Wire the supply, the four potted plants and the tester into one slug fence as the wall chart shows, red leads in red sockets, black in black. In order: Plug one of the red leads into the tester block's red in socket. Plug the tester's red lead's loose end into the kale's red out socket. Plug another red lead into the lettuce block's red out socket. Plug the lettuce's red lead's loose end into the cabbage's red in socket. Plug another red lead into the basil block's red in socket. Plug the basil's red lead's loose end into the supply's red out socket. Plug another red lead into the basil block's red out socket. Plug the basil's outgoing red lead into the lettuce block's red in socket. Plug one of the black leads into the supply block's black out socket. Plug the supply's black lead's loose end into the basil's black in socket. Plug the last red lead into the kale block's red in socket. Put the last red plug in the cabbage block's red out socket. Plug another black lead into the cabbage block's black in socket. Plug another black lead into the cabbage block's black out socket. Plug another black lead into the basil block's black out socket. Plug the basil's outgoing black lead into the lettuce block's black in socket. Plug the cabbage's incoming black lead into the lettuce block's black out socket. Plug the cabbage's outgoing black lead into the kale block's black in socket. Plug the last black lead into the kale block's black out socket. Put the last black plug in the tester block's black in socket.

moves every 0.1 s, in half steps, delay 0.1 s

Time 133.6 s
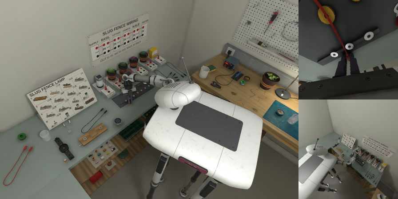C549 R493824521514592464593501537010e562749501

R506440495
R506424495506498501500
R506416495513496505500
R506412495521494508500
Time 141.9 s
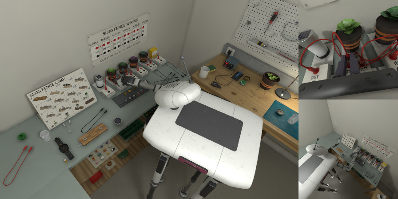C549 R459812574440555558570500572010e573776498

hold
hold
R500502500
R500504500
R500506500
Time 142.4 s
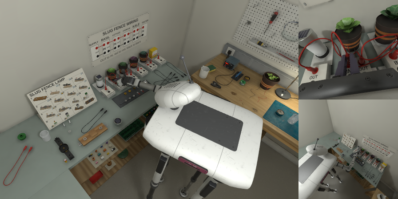C549 R459813574440555558570500571010e573776498

R500508500
hold
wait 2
R500504500
R500502500
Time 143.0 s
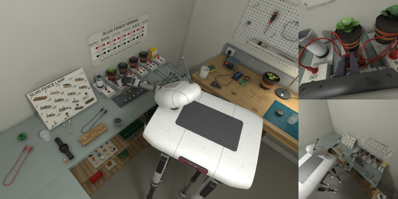C549 R459813574440555559570500572010e574777498

R506500495
R509500491
R515500486
R514500482
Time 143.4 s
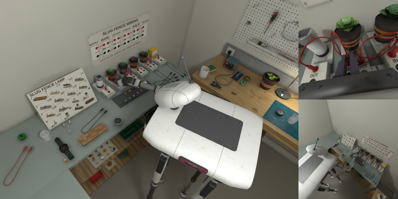C549 R460813573441555558570500571010e575776497

R514500478
R510500477
R506500481
R504500485
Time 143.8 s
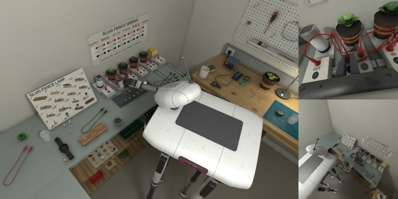C549 R462813568441555558570500571010e578777495

hold
hold
hold
hold
R493500509
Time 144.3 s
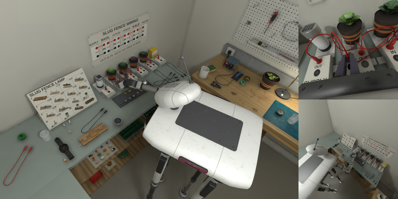C549 R463813567441555558570500571010e579778495

R488500515e483494510
R482498520e479490512
R484498518e477492513
R487498511
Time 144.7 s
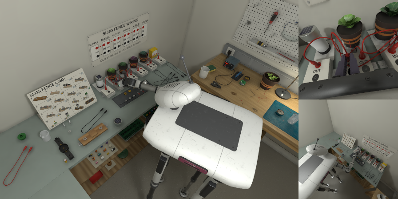C549 R460812570440555558570500572010e577777496

R496500504
hold
hold
hold
R500502500
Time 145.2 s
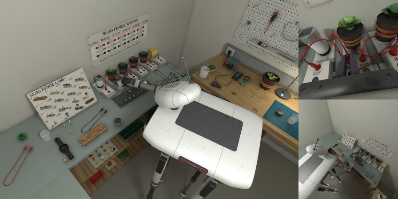C549 R459812571441555558570500571010e575776497

R500506500
R500510500
R500512500
R502514500
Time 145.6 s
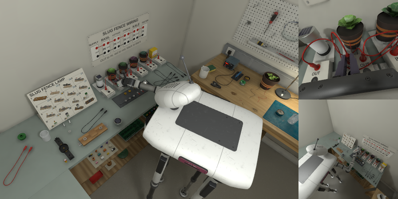C549 R459813571440555559570500572010e575777497

R502514500
R500514500
R500510500
hold
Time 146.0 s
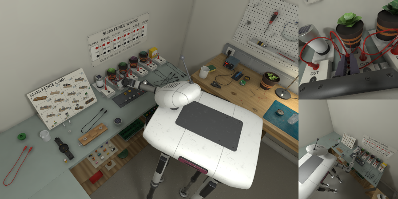C549 R459815571440554559570500572010e575779497

hold
R502518500
R502524500
R500528500
R500532500
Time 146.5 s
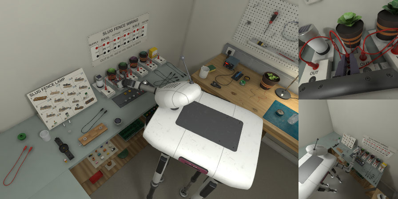C549 R459815571439553559570500572010e575780496

hold
R500522500
R500514500
R500504500
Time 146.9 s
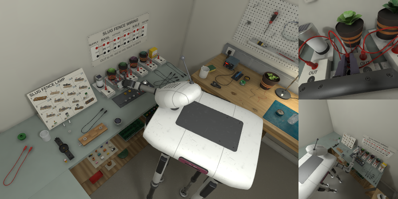C549 R459816571439553559570500572010e575781496

R500500500
R500498500
hold
hold
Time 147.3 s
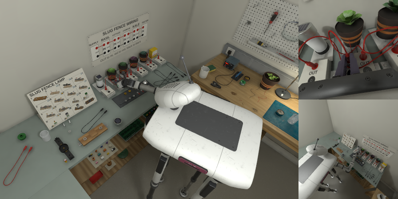C549 R459816571440555558570500571010e575780497

R502498500498500500514
hold
hold
hold
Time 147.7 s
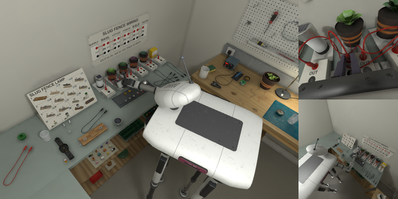C549 R459816571440556558570500572022e575779497

hold
hold
R502498498
R505494493
R515488486e515486494
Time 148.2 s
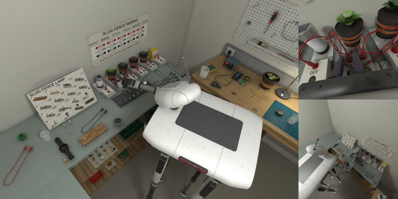C549 R460816571440556558570500571024e575779497

R522480478500498498500
R529474473495490492500
R529472471489480487500
R531470472486474483500
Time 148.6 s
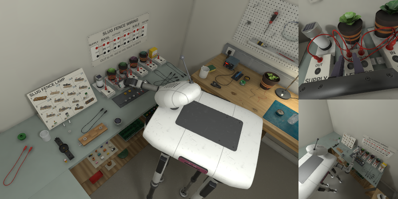C549 R464811566440559554567500575024e580774495

R529468473486472479500
R527466473486470479500
R525464473488470479500
R525462473487470477500
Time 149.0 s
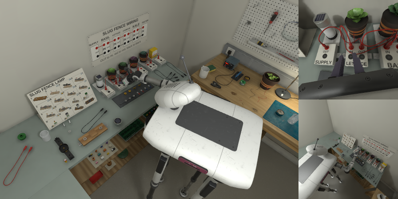C549 R470804560440572535550500587024e583758493

R523462475489470477500
R515462470491470477500
R508468463491470477500
R497474456493470475500
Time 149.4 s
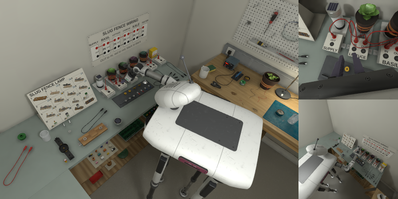C549 R474796554447583517530500595024e581752494

R487482453495470474500
R477490454495470474500
R473498455497470476500
R469502455499472476500
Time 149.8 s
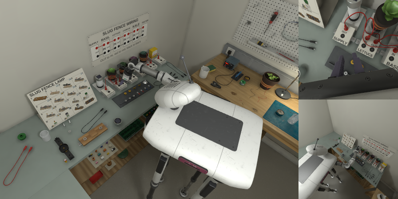C549 R471793544461592503509500600024e573746496

R469504455499472476500
R467506455501470474500
R467508457503470475500
R465506458505472475500
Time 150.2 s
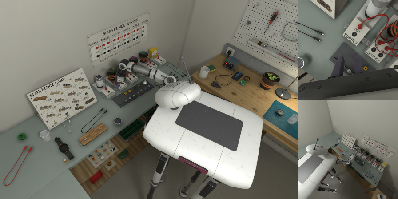C549 R464794535478597497487500599024e561741500

R467506457505472475500
R465506458508470477500
R467508457508470477500
R467508455510472477500
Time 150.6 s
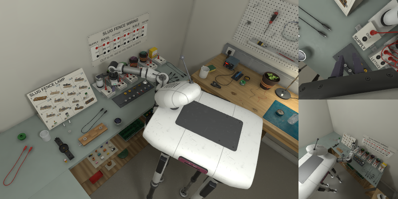C549 R457795526496600499466500594024e548737501

R467506455512472479500e436496501
R467508457512470479500e438510503
R467508457512470479500e437504499
R467510457514472480500
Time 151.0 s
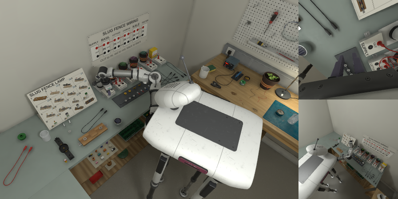C549 R450797517511599507447500585024e534736502

R469512457516472480500
R469518459516472482500
R470522461516470482500
R474528463518470484500
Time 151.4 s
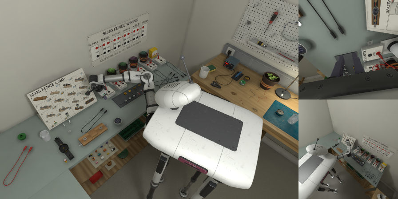C549 R443800508522595522431500572024e521734500

R478536466518470484500
R481540472521472486500
R483544478521472488500
R488538481517476490500
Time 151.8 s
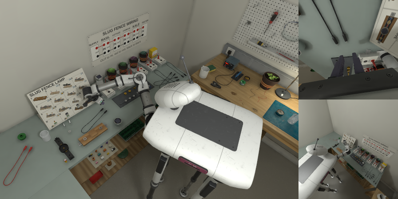C549 R438807502526588540417500556024e510734497

R493526489509486493500
R495514494504494498500
R498506498
hold
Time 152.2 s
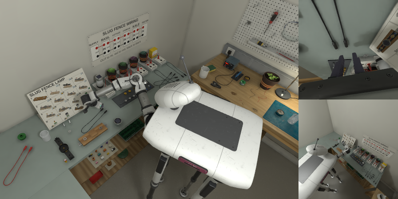C549 R437812500526584548412500548024e504736495

hold
R502524500500504500500
R502550498500506500500
R502560498500506500500
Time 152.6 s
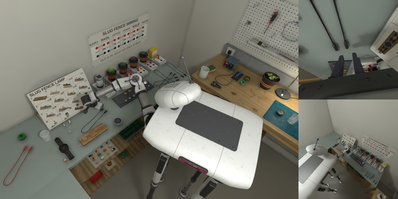C549 R437816499527584547413500549024e504737496

R500554498500506500500
R502540498
R500526500
R500512500
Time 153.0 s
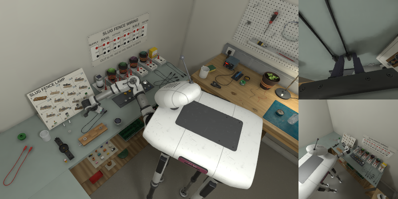C549 R437825499529584547415500552024e501743496

hold
R500510500498500500476
hold
hold
hold
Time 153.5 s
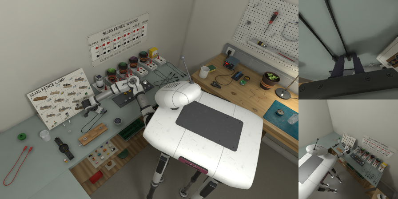C549 R437825499528584547415500552024e500743496

hold
hold
R500506500
R502500500
R504488500496504502500
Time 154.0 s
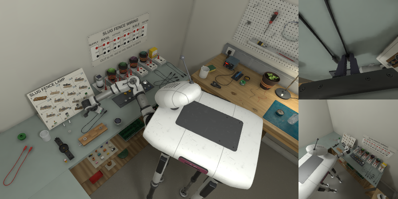C549 R437825499528584547415500552010e500743496

R506470497490510505500
R506454495487518509500
R504450496483526512500
R504452498479530514500
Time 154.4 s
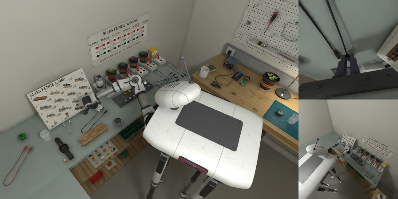C549 R438820498528587540418500558010e504741497

R504452498480530516500
R506452499482528518500
R506450503482528518500
R505452510484530520500
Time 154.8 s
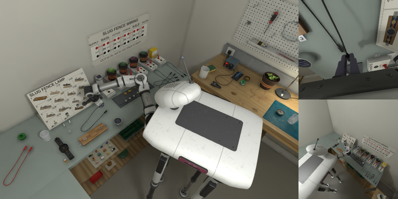C549 R439810498523595522433500574010e513738499

R506454515484530520500
R507458523486530522500
R507462531486530522500
R506468536488528523500
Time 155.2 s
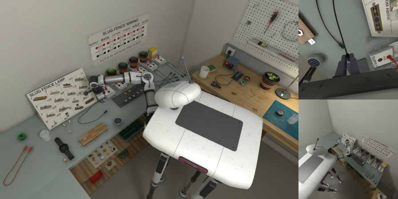C549 R440800501512599507450500587010e523737501

R506474540490528523500
R505478544490530523500
R505480546491530525500
R505482546493528525500
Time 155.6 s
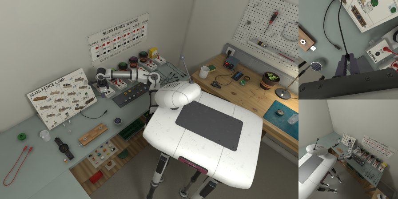C549 R441794509495600499470500595010e534738502

R505482548497528525500
R505484548497530525500
R505484546497530526500
R507484546499530526500
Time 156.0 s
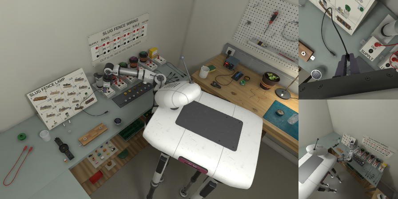C549 R443790519477597498491500600010e545741503

R507484546501528526500
R505484546503528526500e546522497
R505484546503530526500
R507488548505530526500
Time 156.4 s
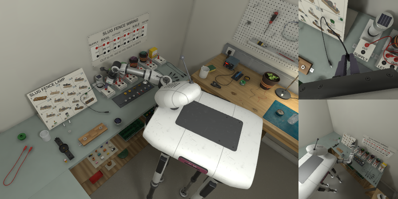C549 R444787529459591505512500599010e555745502

R507492548507528525500
R507502546507528525500
R507514542507530523500
R506528536511530523500
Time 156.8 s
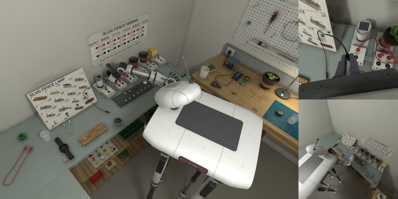C549 R446785539445582519533500595010e563748501

R503536526513530523500
R503544514513530523500
R503546506513530523500
R502548500514528521500
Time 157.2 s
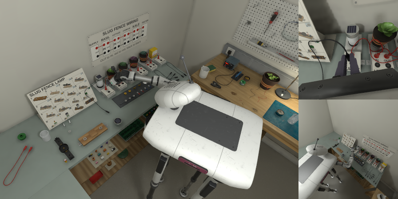C549 R447793544439570538553500585010e570753499

R502548500514528521500
R500546500514524517500
R500542500509516511500
R500536498
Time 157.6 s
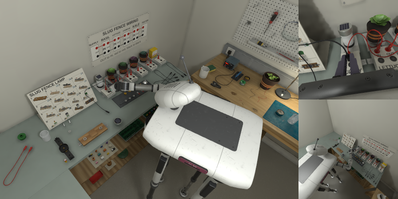C549 R447803544439556556568500573010e572767499

R500526500502502502500
R500516502
hold
hold
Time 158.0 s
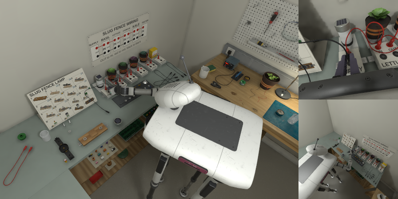C549 R447808544440553559570500571010e572774499

hold
R496506498498500496500
R494514499495500494500
R496516498
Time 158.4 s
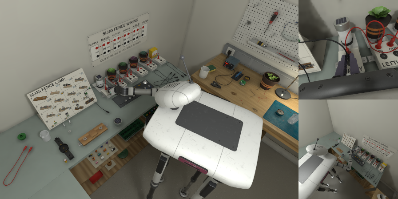C549 R447810544441555559570500571010e571774499

R500514500
R500512500
R500512500e500502500
R500512500
